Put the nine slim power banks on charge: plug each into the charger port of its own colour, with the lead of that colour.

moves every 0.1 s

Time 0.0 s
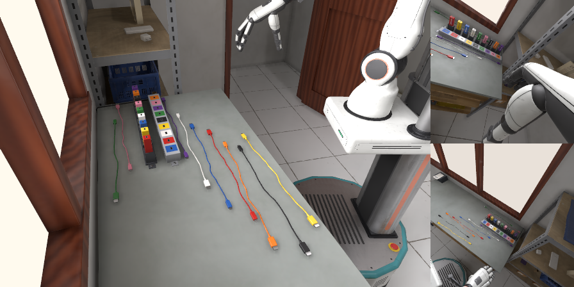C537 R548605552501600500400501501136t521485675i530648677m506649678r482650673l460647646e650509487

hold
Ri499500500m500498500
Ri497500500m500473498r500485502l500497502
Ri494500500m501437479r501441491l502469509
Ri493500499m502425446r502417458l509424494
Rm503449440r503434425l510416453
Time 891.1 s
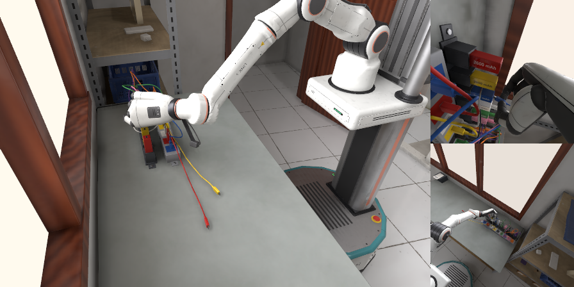C537 R436633468460537584409492460000t525554654i526577657m509564589r486561580l469559572e563542469

hold
hold
R500500500496501498500t504517492i504483489
R500500500491503496500t504518491i504482488
R500499500489503496500i504481488
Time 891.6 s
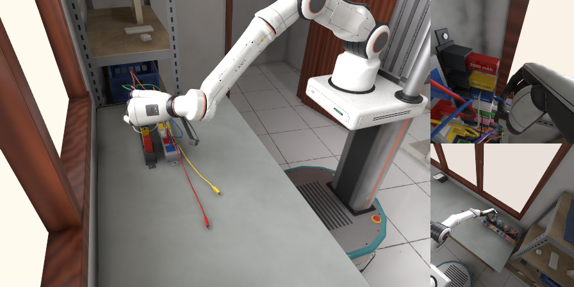C537 R436633468464545582407492463000t525554654i526577656m509564589r486561580l469559572e563542470

R501499499489502496500t504519491
R501499498489501496500
R501498499489501496500
R501499499490501496500
R502499499492500497500
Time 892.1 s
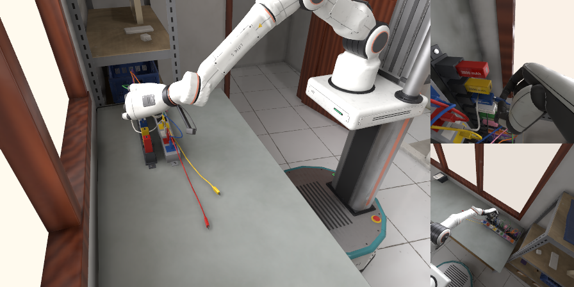C537 R437634467469561573406492467000t525555654i527577656m509564589r486561580l469559572e564537473

R501498499495500499500
R501496500498500500500
R500495502500500500500
R500495503502500501500
hold
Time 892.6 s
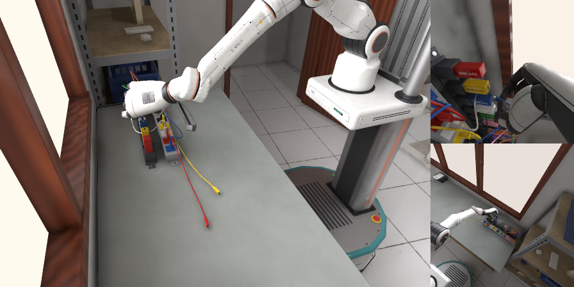C537 R437633466469563571406492467000t525554654i527577656m509564589r486561580l469559572e565535474

hold
R500499504501499500500
R499500507502498500500t503517492i503482489
R498501508502499501500
R498501507503500501500
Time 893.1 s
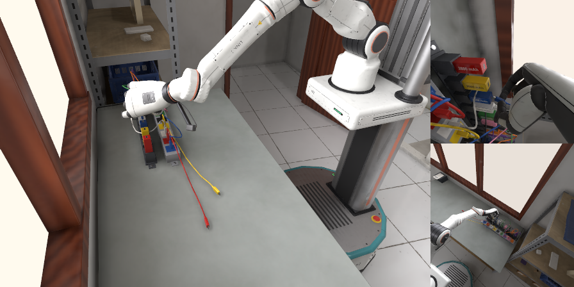C537 R436633468468561572407492465000t525554654i528577656m509564589r486561580l469559572e564535475

hold
R500500502502500500500t503516492i502483489
hold
hold
Ri503484490
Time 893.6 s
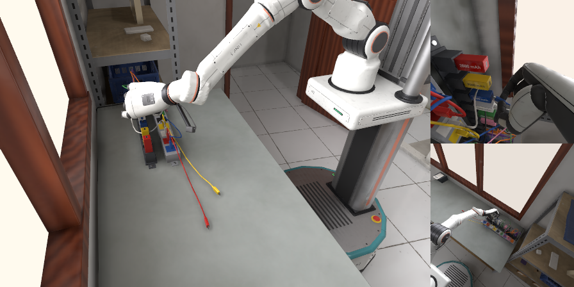C537 R435634469468559574407493465000t525554654i526577656m509564589r486561580l469559572e564536474

hold
hold
R502499500
R503498499
R502499499
